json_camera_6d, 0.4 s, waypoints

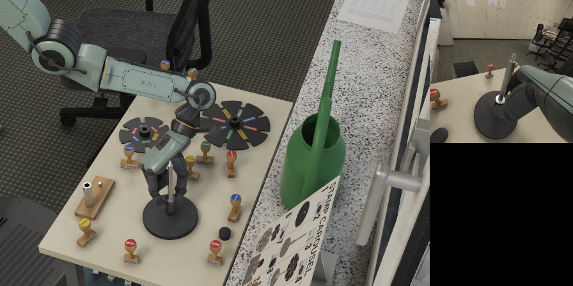R -108 136 1623, 13 91 38, -91 27 -32, 9, tips 18 36 148, 21 75 150, 8 54 75, -13 51 68. Camera 2032, 4 -71 -70
{"arm": {"position": [-0.108, 0.136, 1.623], "rotation": [0.394, 0.303, -0.868, -0.909, 0.267, -0.319], "gripper": 0.009, "thumb": [0.018, 0.036, 0.148], "index": [0.021, 0.075, 0.150], "middle": [0.008, 0.054, 0.075], "ring": [-0.013, 0.051, 0.068]}}

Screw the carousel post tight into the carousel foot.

{"arm": {"position": [-0.108, 0.136, 1.624], "rotation": [0.473, 0.280, -0.836, -0.865, 0.329, -0.379], "gripper": 0.011, "thumb": [0.018, 0.035, 0.148], "index": [0.021, 0.076, 0.150], "middle": [0.008, 0.054, 0.075], "ring": [-0.013, 0.051, 0.068]}}
